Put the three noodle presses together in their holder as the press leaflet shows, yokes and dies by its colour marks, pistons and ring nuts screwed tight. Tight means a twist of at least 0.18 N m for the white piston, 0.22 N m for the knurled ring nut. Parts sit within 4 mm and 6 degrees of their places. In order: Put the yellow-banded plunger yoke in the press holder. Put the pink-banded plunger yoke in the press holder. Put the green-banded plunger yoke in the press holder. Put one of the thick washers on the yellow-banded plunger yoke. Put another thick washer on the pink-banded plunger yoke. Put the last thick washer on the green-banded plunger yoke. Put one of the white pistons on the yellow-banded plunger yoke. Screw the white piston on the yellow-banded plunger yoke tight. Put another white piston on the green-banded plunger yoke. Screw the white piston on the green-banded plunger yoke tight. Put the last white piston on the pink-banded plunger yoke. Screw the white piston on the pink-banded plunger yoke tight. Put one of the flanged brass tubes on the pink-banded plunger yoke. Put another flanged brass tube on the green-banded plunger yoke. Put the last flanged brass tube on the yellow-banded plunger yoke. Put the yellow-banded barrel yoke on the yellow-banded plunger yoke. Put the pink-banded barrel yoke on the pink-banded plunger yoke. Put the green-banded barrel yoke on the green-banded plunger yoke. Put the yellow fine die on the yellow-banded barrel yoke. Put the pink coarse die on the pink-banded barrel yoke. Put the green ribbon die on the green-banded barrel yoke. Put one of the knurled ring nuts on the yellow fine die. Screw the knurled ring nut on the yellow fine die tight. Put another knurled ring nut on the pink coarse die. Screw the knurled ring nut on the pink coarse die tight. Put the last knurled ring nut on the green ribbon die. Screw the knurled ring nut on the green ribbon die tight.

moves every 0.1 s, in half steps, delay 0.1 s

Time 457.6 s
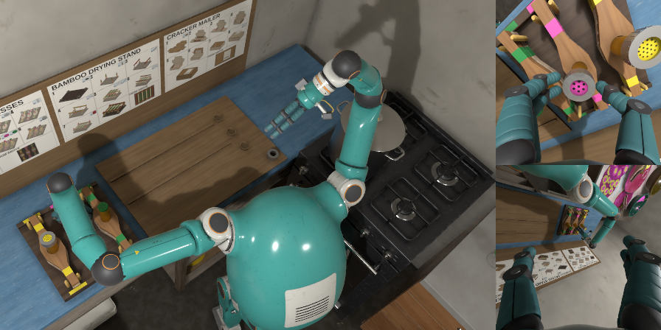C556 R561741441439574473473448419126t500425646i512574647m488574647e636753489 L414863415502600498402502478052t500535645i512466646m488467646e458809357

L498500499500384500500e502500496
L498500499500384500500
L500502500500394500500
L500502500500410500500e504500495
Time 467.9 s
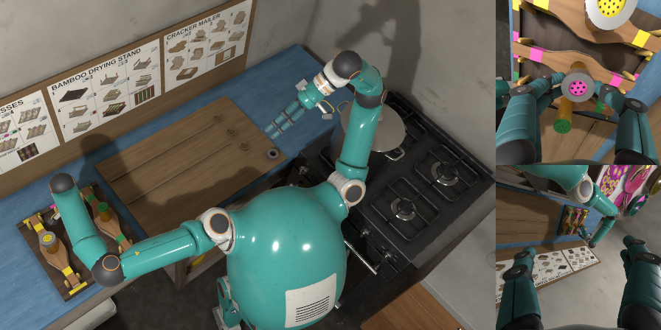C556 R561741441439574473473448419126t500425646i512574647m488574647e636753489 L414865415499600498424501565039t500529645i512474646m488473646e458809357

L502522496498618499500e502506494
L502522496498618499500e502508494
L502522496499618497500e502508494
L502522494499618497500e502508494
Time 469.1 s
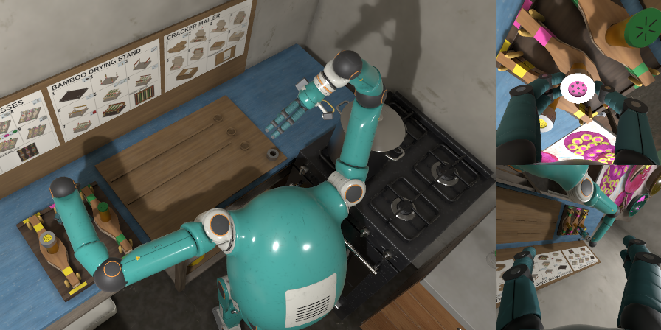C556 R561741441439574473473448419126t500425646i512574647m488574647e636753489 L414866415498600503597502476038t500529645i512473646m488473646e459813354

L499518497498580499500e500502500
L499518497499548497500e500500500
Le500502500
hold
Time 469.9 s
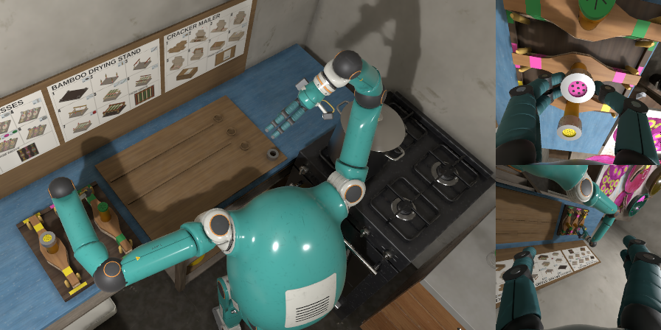C556 R561741441439574473473448419126t500425646i512574647m488574647e636753489 L414866415500600503574502433039t500529645i512473646m488473646e459813355

L502478501498500499500t500502500i500498500m500498500
L514458508500494500500t500503500i500497500m500497500
L531450519500484500500t500503500i500496500m500497500
L555468534498470499500t500507500i500492500m500492500e496500505
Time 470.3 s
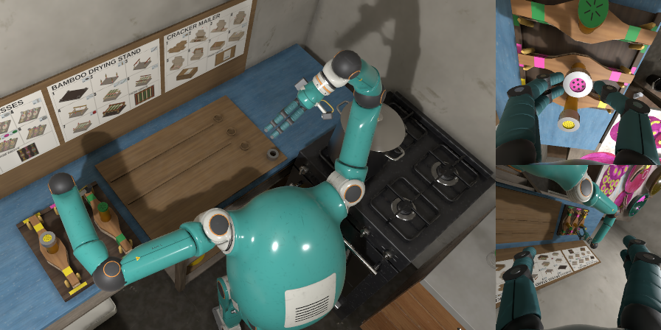C556 R561741441439575473473448419126t500425646i512574647m488574647e636753488 L416859416500600503577502436045t500532645i512470646m488470646e459812355

L577492549498460499500i500493500e495502507
L585504555498456499500i500495500e494496508
L588506554499454497500e492492514
L588504554501452498500e490488520
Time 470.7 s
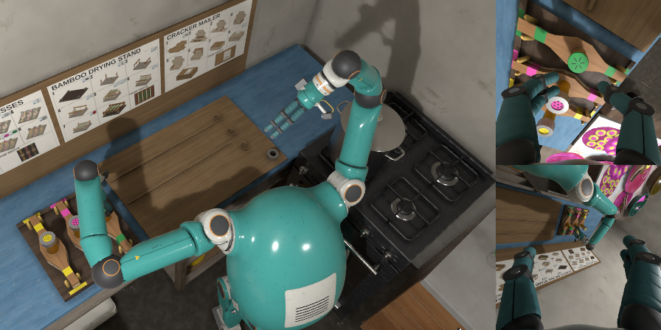C556 R561741441439575473473448419126t500425646i512574647m488574647e636753489 L433857427499600502592501461058t500538645i512463646m488463646e458812356

L588506554501452498500m500499501e487486527
L586508553501452498500e484482534
L587510556501452498500e481478546
L585512555501454498500e480476552
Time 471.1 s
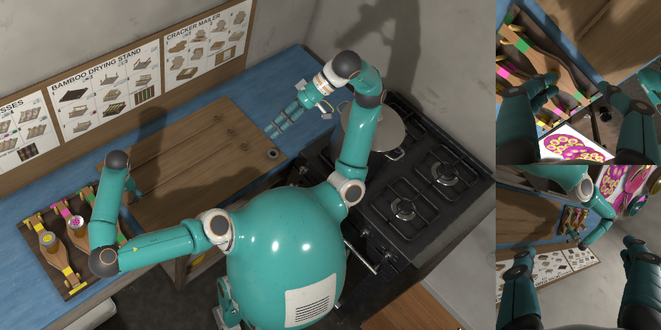C556 R561741441439575473473449419126t500425646i512574647m488574647e636753488 L452858439499600502600501497059t500539645i512463646m488462647e455809363

L586514553499454497500
L586512553501452498500
L588512554501452498500
L588514554501452498500
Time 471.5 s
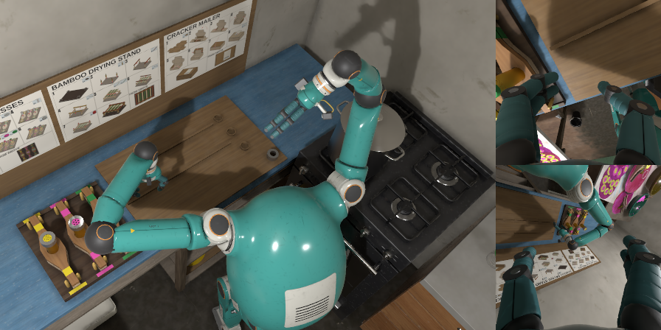C556 R561741441439575473473448419126t500425646i512574647m488574647e636753488 L471861451499600501595500531059t500539645i512463646m488462647e451803377

L587514556501452498500t500501501e494466597
L585512555501454498500e503464603
L585512555500454500500e511464609
L586514553500452500500
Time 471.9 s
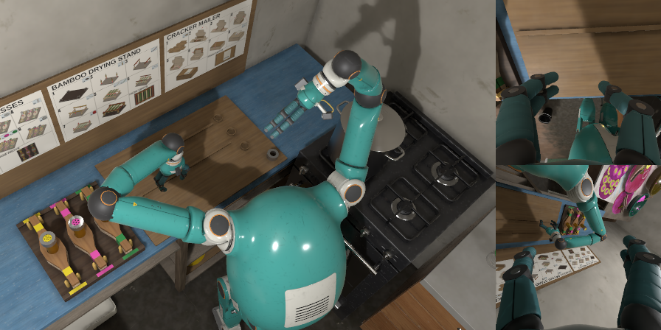C556 R561741441439575473473449419126t500425646i512574647m488574647e636753489 L491864463499600501578500562060t500540646i512463646m488462647e450795399

L586512553501452498500
L587512556501452498500
L585512555500454500500
L586512553500454500500e555480601
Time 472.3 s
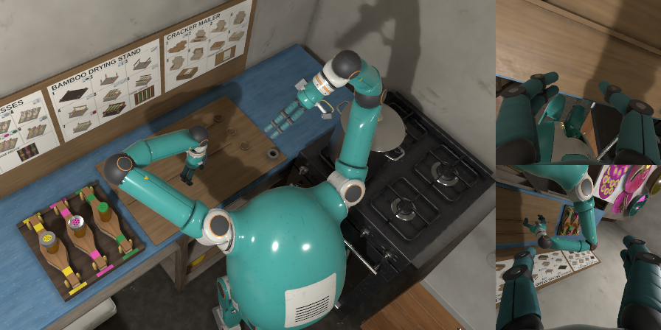C556 R561741441439575473472449419126t500425646i512574647m488574647e636753489 L510867475500600500551500586060t500540646i512463646m488462647e456790424

L586514553503452499500e563482593
L585514555503452499500e566486586
L585512555501454498500
L585512555500454500500
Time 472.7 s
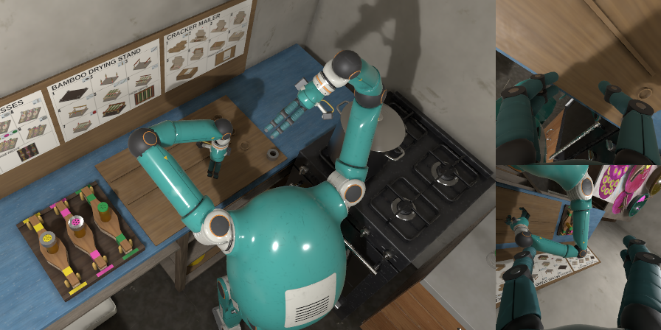C556 R561741441439575473473449419126t500425646i512574647m488574647e636753489 L530869487500600501518499598060t500540646i512463646m488462647e470786445

L585512555500454500500
L587512556503454499500
L586512553503454499500e585506555
L586512553500454500500e590504548
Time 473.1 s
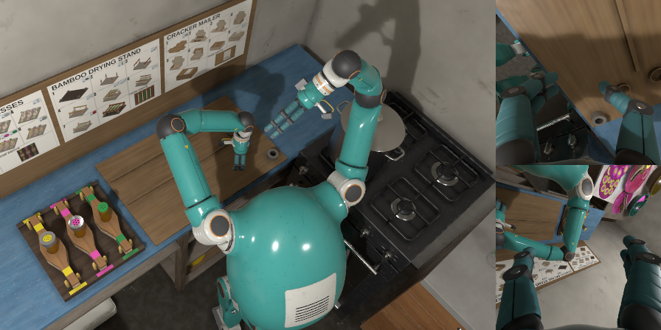C556 R561741441439575473472448419126t500425646i512574647m488574647e636753489 L549872499500600500483500598060t500540646i512463646m488462647e488787461

L585514555500454500500
L585514555502454501500
L585514555502454501500
L584512554503456499500
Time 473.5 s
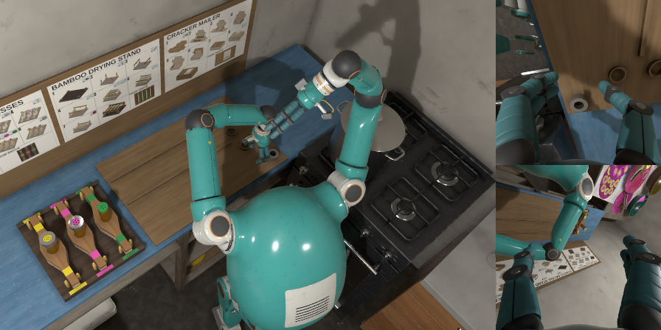C556 R561741441439575473472449419126t500425646i512574647m488574647e636753489 L568875511499600499449500586060t500540646i512463646m488462647e509790472

L579514550503458499500
L560520538501468498500
L538526524501480498500
L517518511
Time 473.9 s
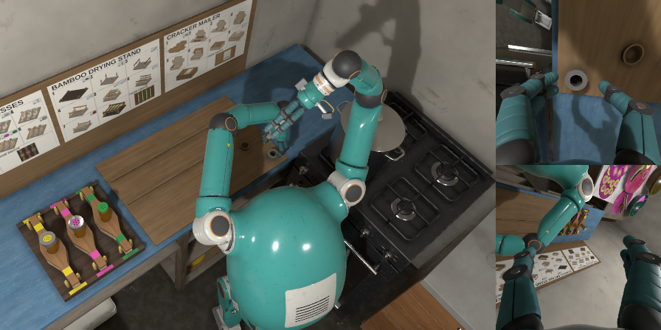C556 R561741441439575473473448419126t500425646i512574647m488574647e636753489 L584879521500600499427501569060t500540646i512463646m488462647e528797476

L504506502502498501500
L500500500
hold
L499504502
